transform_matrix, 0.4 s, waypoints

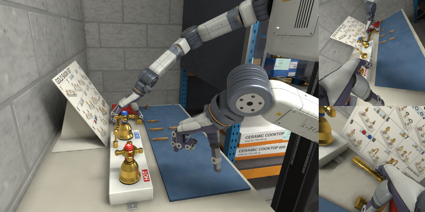R 636 -295 15, -2 2 -100, 100 0 -2, 96, tips 15 -19 120, 21 110 122, 4 109 123, -12 109 121, -28 103 103. L 496 186 127, 0 0 -100, -50 87 0, 96, tips 15 13 123, 24 -106 124, 6 -106 125, -10 -40 66, -21 -39 60. Base. Camera 680 586 416, -20 -92 -35, -98 21 2
right matrix: 0.000 1.000 -0.022 0.636 1.000 0.000 0.025 -0.295 0.025 -0.022 -0.999 0.015; gripper: 0.096; thumb: 0.015 -0.019 0.120; index: 0.021 0.110 0.122; middle: 0.004 0.109 0.123; ring: -0.012 0.109 0.121; little: -0.028 0.103 0.103
left matrix: -0.865 -0.501 0.000 0.496 -0.501 0.865 0.000 0.186 0.000 0.000 -1.000 0.127; gripper: 0.096; thumb: 0.015 0.013 0.123; index: 0.024 -0.106 0.124; middle: 0.006 -0.106 0.125; ring: -0.010 -0.040 0.066; little: -0.021 -0.039 0.060
base: 0.000 0.000 0.000

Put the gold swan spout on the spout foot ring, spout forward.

right matrix: -0.014 1.000 0.001 0.637 1.000 0.014 -0.026 -0.294 -0.026 0.001 -1.000 0.060; thumb: 0.013 0.006 0.125; index: 0.021 0.090 0.127; middle: 0.005 0.099 0.124; ring: -0.011 0.101 0.123
left matrix: -0.865 -0.501 -0.001 0.496 -0.501 0.865 0.001 0.186 0.000 0.001 -1.000 0.127; thumb: 0.015 0.013 0.122
